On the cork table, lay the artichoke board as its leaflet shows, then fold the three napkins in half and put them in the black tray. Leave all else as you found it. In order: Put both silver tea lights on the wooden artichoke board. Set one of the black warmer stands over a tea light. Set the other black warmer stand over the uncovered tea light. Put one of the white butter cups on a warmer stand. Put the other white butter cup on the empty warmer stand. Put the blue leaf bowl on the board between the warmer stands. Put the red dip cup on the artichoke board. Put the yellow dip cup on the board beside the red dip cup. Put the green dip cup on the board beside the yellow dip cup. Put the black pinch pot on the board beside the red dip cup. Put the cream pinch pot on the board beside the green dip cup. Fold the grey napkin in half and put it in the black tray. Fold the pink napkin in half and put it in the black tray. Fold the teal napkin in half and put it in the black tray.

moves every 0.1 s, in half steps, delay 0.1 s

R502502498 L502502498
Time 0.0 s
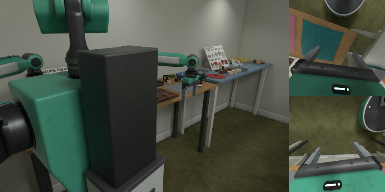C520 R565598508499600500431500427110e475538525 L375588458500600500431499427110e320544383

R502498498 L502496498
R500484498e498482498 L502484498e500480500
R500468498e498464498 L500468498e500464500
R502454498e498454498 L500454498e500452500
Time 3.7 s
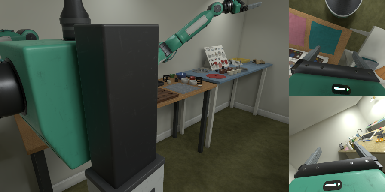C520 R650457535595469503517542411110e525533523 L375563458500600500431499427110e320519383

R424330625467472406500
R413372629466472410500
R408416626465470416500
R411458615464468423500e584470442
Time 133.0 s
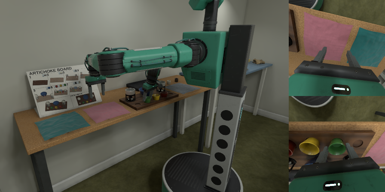C520 R504618557480597517436500423068e543556637 L428597515500600500423500436068e468531431

hold
R502500502
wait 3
R502486500
R502468500
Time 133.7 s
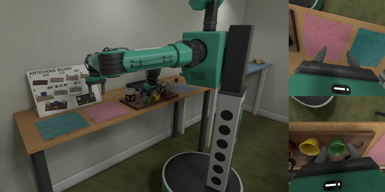C520 R504619558480597517436500423068e543556637 L428597515500600500423500436068e468531431

R502446500
R502432502e493458507
R505416509e493446509
R513414520
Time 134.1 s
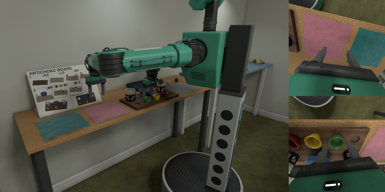C520 R504608558480597517436500423068e542551637 L428597515500600500423500436068e468531431

R527432546
R540460573500502500500
R548484590500502498500
R553498593498502498500e576488585
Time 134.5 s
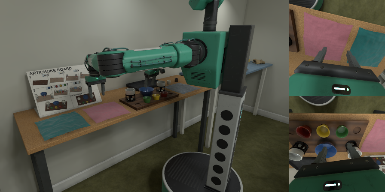C520 R508594566480597517435500424068e547543646 L428597515500600500423500436068e468531431

R553502591497502496500
R553502591497504496497
R553502593497504496500
R551502591497504496500
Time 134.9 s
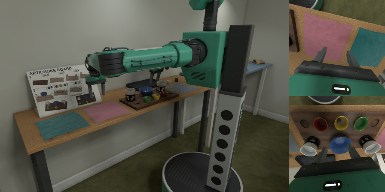C520 R519594586482597515434499425065e564542664 L428597515500600500423500436068e468531431

R551502591497504494500
R553502593495504495500e614486555
R553502593495504495500e619482550
R553502591495504497497e620482540
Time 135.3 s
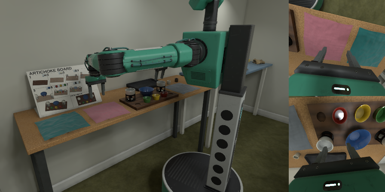C520 R529594605485598513432499427065e587541677 L428597515500600500423500436068e468531431

R553502591495504495500
R553502591497504494496
R553502591497506494500
R553504591495506495500
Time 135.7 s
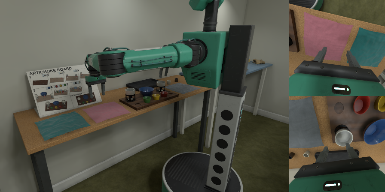C520 R539594624489599510430499428060e613538684 L428597515500600500423500436068e468531431

R553502591495504495500
R553502591495504495500
R553502591495506497500e591482488
R553502593495506497497e587482485
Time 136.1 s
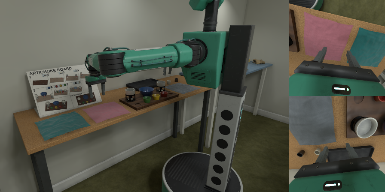C520 R550594643493600506428499431060e636536684 L428597515500600500423500436068e468531431

R553500591497504494500e581484485
R552502589497504494496e568488483
R550502589497504496500
R551502591497504496500
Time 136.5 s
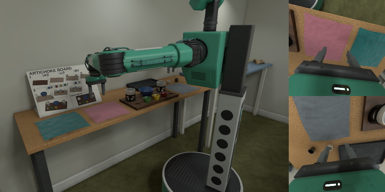C520 R560594663496600503425499433055e654533681 L428597515500600499423500436068e468531431

R553502591497504496500
R553500591497502496500
R550502589497502496500
R548508588
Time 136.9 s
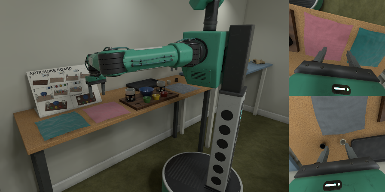C520 R571594682499600501424499435055e665532677 L428597515500600499423500436068e468531431

R545528580500502498500
R536550565
R524566539
R510568515
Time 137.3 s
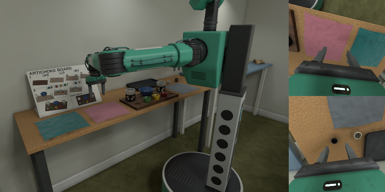C520 R579599699500600500423500436055e669532675 L428597515500600499423500436068e468531431

R502556500
R502540498
R502520498
hold
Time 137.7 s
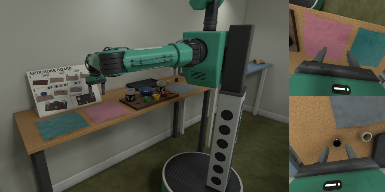C520 R581611701500600500423500436055e668534675 L428597516500600499423500436068e468531431

R500502498
hold
hold
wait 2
R499500496
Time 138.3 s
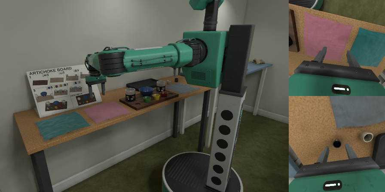C520 R581612701500600500423500436055e667534675 L428597516500600499423500436068e468531431

hold
hold
hold
R502514500500500500496
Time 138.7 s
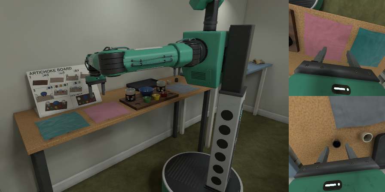C520 R580612701500600500423500436055e667534675 L428597515500600499423500436068e468531431

R502528500
R502540498500500500497
R502542498
R502536498
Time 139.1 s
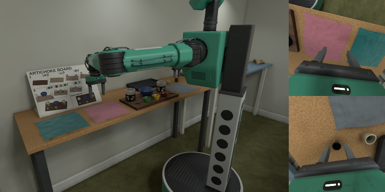C520 R580618701500600500423500436048e666535676 L428597516500600499423500436068e468531431

R502526498
hold
hold
R500500500
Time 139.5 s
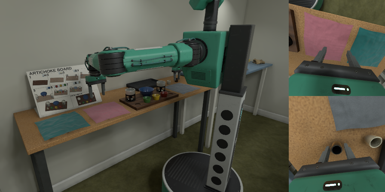C520 R580622701500600500423500436048e665536676 L428597516500600499423500436068e468531431

R500500500500500500495
hold
R500502498500500500495
hold
R502502498500500502495
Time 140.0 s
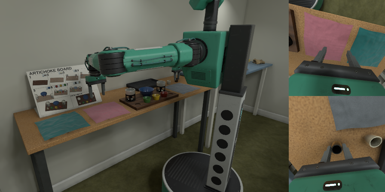C520 R580622701500600500423500436038e665536676 L428597516500600499423500436068e468531431

R502500498
R502500498500500500495
hold
hold
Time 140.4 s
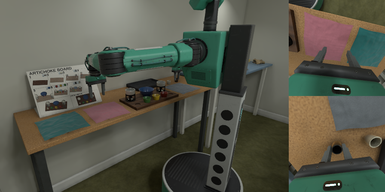C520 R580622701500600500423500436035e665536676 L428597515500600499423500436068e468531431

hold
R502486500
R502468500
R502450498
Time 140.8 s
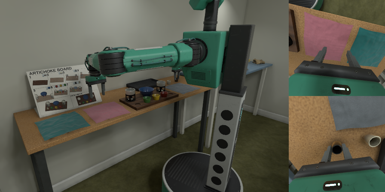C520 R580620701500600500423500436035e665536676 L428597516500600499423500436068e468531431

R501436496
R496420490
R495414481
R487422457
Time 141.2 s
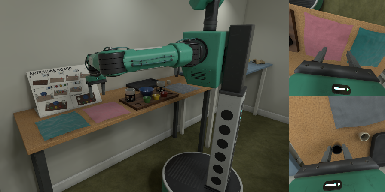C520 R580606700500600500423500436035e668534675 L428597516500600499423500436068e468531431

R480438434
R473462417e489492508
R469482408e479496511
R469494404e474498514
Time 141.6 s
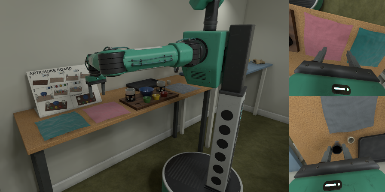C520 R575594686500600500423500436035e669532675 L428597515500600499423500436068e468531431

R471498403
R469496406
R469496404
R469496404
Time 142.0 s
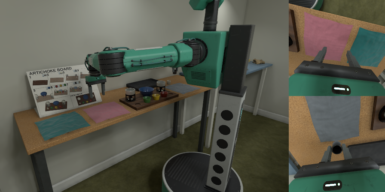C520 R569593666500600500423500436035e663532677 L428597515500600499423500436068e468531431

R471496403
R471496403
R471496401e422504520
R471498403e414504517
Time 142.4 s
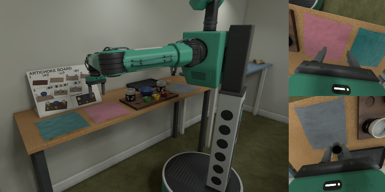C520 R563592646500600500423500436035e651534681 L428597515500600499423500436068e468531431

R473498403e407504514
R477502402e405510511
R479502402e398510506
R480504400e389510499
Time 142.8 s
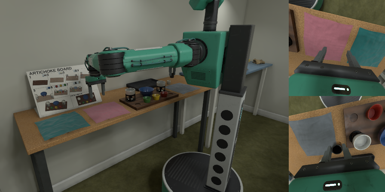C520 R557592625500600500423500436035e632536684 L428597515500600499423500436068e468531431

R483506401
R483516403
R484530411
R490556433
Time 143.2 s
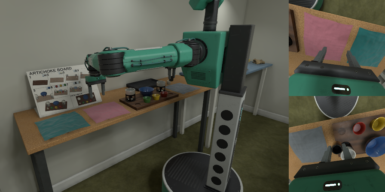C520 R553595603500600500423500436035e602541682 L428597515500600499423500436068e468531431

R496578458500500502500
R501580482
R503570495e501532494
R502554502
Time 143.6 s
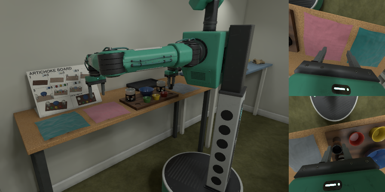C520 R552609597500600500423500436035e596550679 L428597515500600500423500436068e468531431

R502538502
R502520500
R502506500500500500500
hold
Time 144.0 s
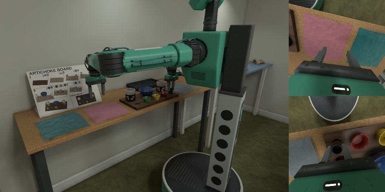C520 R552615597500600500423500436035e597553678 L428597515500600500423500436068e468531431

hold
hold
R502502502
hold
R504502501
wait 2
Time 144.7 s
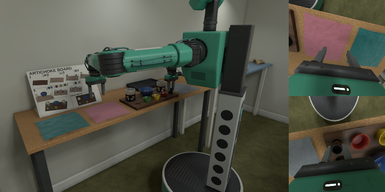C520 R552615597500600500423500436035e598553678 L428597515500600500423500436068e468531431

hold
R502508500
R504516499
R504518499
R502516500
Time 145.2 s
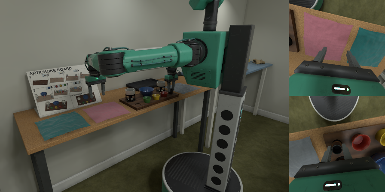C520 R552617597500600500423500436035e598555678 L428597515500600500423500436068e468531431

R502512500
R502510500
hold
hold
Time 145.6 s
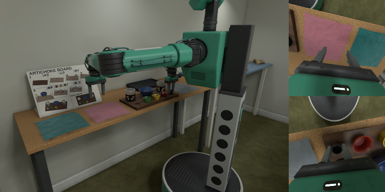C520 R552619597500600500423500436035e598556678 L428597515500600500423500436068e468531431

R502504502500500500511
hold
R502502500
R502500500
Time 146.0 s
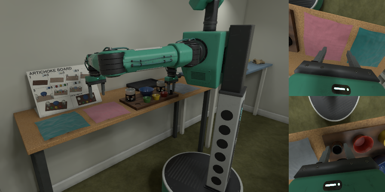C520 R552619597500600500423500436046e598556678 L428597515500600500423500436068e468531431

hold
hold
R502486500
R502470500
R502450500
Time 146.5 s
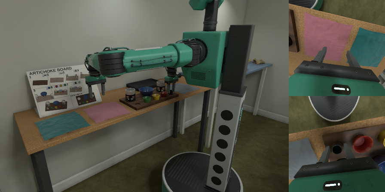C520 R552618597500600500423500436046e598555678 L428597515500600500423500436068e468531431

R502436502
R503420508e498444510
R505416517e510438515
R505436548e548446521
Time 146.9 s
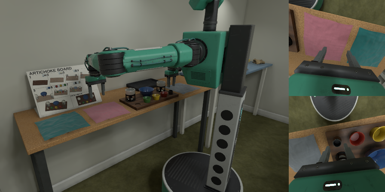C520 R552605598500600500423500436046e597548679 L428597515500600500423500436068e468531431

R508466578500498500500
R511488597500496500500
R514498601500492500500
R512502603500488500500
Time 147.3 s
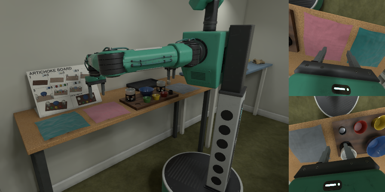C520 R553595614500600500424500435046e618539684 L428597515500600500423500436068e468531431

R510504602500486500503
R510502602500486500500
R511502599500484500500
R512502601502484500500e564482494
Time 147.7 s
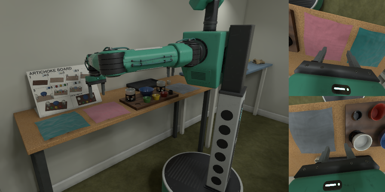C520 R555595633500600499430499428049e633537684 L428597515500600500423500436068e468531431

R512502601502482500500
R509500600500482500500
R511502599500482500500
R511504599502484500503
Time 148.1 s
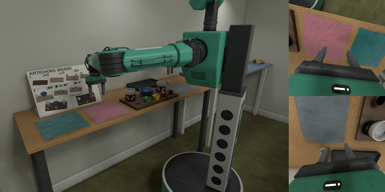C520 R557595654500600499440500420049e646534683 L428597515500600500423500436068e468531431

R511508597502484500500
R508526588500486500500
R507546574500488502500
R507560545502490502500
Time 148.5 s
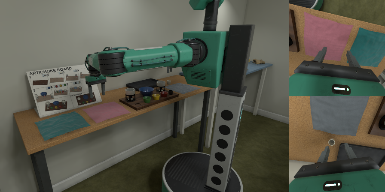C520 R558597675500600499449499414052e651534681 L428597515500600499423500436068e468531431

R505562519502492500500
R501554504e488504504
R500538498e490500504
R500520498e492504501
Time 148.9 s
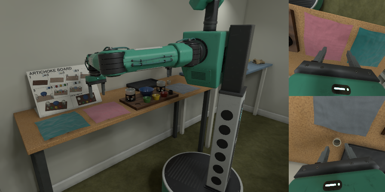C520 R559610681500600499454500411052e650537681 L428597516500600499423500436068e468531431

hold
hold
hold
hold
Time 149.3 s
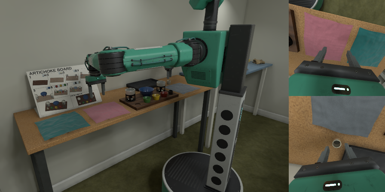C520 R559612681500600500454500411052e650537681 L428597515500600499423500436068e468531431

hold
R502500498
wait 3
R500514498500500500497
R502528498
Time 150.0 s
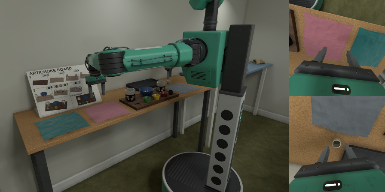C520 R559612681500600500454500411051e650537681 L428597515500600499423500436068e468531431

R502540500500500500497
R502542500
R502536500
R502526500
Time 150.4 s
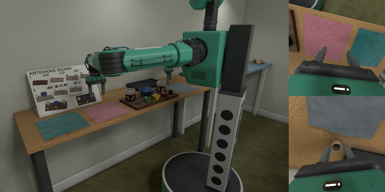C520 R558620681500600500454500411046e649539682 L428597515500600499423500436068e468531431

R502514500
hold
hold
R502500498500500500495
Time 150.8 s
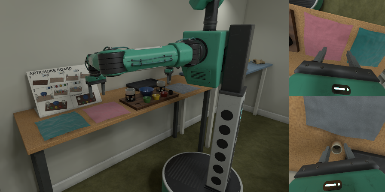C520 R559622681500600500454500411046e648540682 L428597515500600499423500436068e468531431

hold
R502500500500500502495
hold
R502502500500500500495
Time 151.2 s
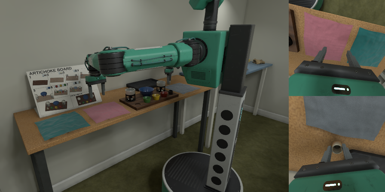C520 R559622681499600500454499411036e648540681 L428597515500600499423500436068e468531431

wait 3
R502502498500500500495
hold
hold
R500488500
R500470500
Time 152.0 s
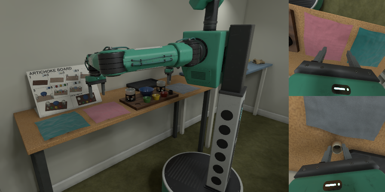C520 R559622681500600500454500411035e648540681 L428597515500600499423500436068e468531431

R500446500
R502432498
R499416492
R493408483e496474503
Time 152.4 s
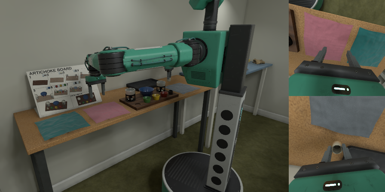C520 R559612681500600500454500411035e650538681 L428597515500600499423500436068e468531431

R482414464500502500500e487472506
R471430444
R460456423
R454478412500502500500
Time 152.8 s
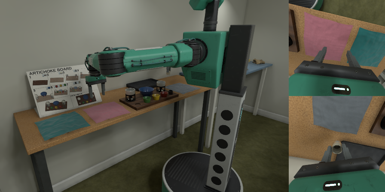C520 R555595674500600500453500412035e648533682 L428597515500600499423500436068e468531431

R453494408
R453500408500502500500
R453502408
R453502406500502500500e414502505
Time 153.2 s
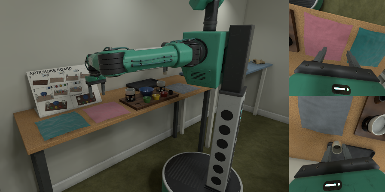C520 R545591656500600500452500412035e634534684 L428597515500600499423500436068e468531431

R453502406e407498500
R453500406500502500500
R453500408
R453502408498502502500
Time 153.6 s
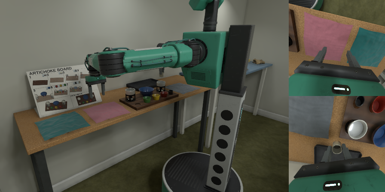C520 R535592636500600501451501413035e615535684 L428597515500600499423500436068e468531431

R453502408498504502500
R453500408e398504471
R453500408500502500500e398496467
R453502408
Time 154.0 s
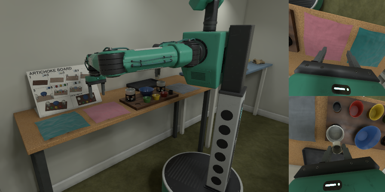C520 R525592617500600500449500414035e594537680 L428597515500600499423500436068e468531431

R454502410500502500500
R454500410
R454500410498502502500
R455500408498502502500
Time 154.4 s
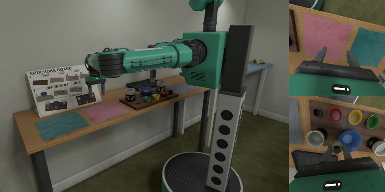C520 R515592598501600500448501414035e573537670 L428597515500600500423500436068e468532431

R455500408500502502500
R455502408500502502500e421494431
R454502410
R454500410500502500500
